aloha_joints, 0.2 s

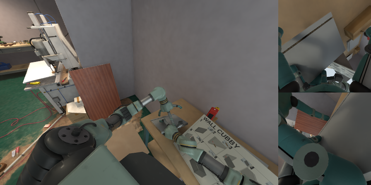R joints 53 14 -93 88 12 -22 -121, 501 177 895, 40 82 -41, -21 -36 -91, 8, tips 0 -17 145, 4 8 142, -5 7 143. L joints 43 23 -31 79 96 -105 -142, 589 137 919, 14 -50 -85, 90 -29 32, 142, tips 0 103 132, 90 -52 133, -84 -51 136. Torso joints 464. Base. Head 39 39. Camera 94 55 1511, 60 49 -63, 63 -78 0
[0.759, 0.407, -0.534, 1.379, 1.671, -1.831, -2.486, 1.00, 0.000, 0.103, 0.132, 0.090, -0.052, 0.133, -0.084, -0.051, 0.136, 0.918, 0.245, -1.616, 1.542, 0.216, -0.391, -2.115, 0.05, 0.000, -0.017, 0.145, 0.004, 0.008, 0.142, -0.005, 0.007, 0.143, 0.464, 0.000, 0.000, 0.000, 0.681, 0.674]

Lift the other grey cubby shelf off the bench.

[0.759, 0.406, -0.536, 1.382, 1.678, -1.831, -2.476, 1.00, 0.000, 0.103, 0.132, 0.089, -0.052, 0.132, -0.103, -0.055, 0.121, 0.929, 0.240, -1.628, 1.532, 0.223, -0.374, -2.119, 0.32, 0.000, 0.022, 0.115, -0.030, -0.018, 0.095, 0.032, -0.019, 0.095, 0.464, 0.000, 0.000, 0.000, 0.681, 0.674]
